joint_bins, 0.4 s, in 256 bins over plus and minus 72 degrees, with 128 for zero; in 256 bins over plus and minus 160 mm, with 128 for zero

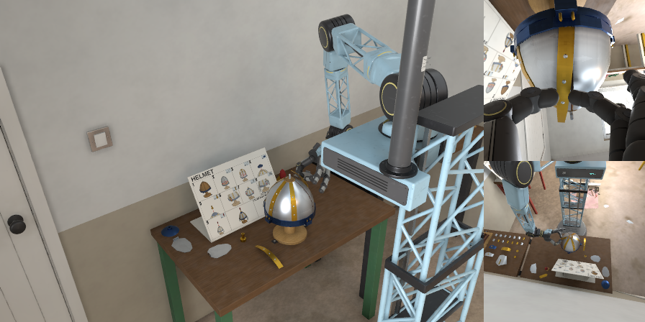R joints 21 77 -10 98 -118 -71 -80, 542 -49 244, -8 87 -49, -99 0 16, 12, tips 0 -20 158, 30 95 176, 0 15 161, -30 95 177. Torso joints 859. Base. Camera -583 1009 1200, 73 -48 -49, -58 -81 -6

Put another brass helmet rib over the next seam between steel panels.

128 128 128 129 129 129 126 0 128 128 128 128 128 128 128 128 128 128 128 128 128 128 128 128
